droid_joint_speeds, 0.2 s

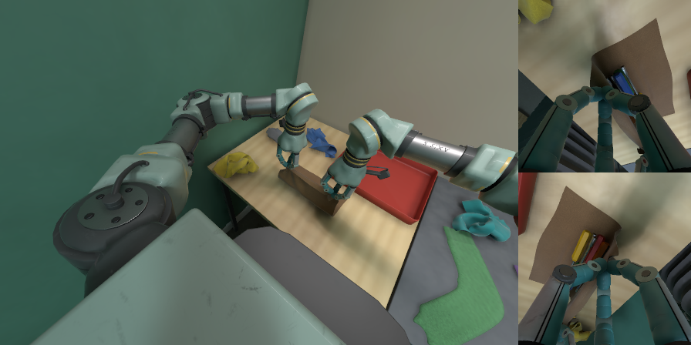R joints 92 4 -97 87 -119 100 56, 476 60 118, 0 0 -100, -100 6 0, 0, tips 0 -5 146, 4 8 145, -8 3 142. L joints 76 46 -74 105 -140 121 12, 489 245 118, 0 0 -100, 100 -6 0, 0, tips 0 2 147, 3 -7 147, -10 -5 143. Torso joints 360. Base. Camera 86 51 589, 49 41 -77, 64 -77 0

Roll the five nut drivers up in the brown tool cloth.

[-0.01, 0.01, 0.00, 0.04, -0.01, -0.01, 0.04, 0.90, 0.000, 0.000, 0.000, 0.000, 0.000, 0.000, 0.000, 0.000, 0.000, -0.02, 0.02, 0.00, 0.04, 0.00, 0.00, 0.03, 0.85, 0.000, 0.000, 0.000, 0.000, 0.000, 0.000, 0.000, 0.000, 0.000, 0.000, 0.000, 0.000, 0.00]
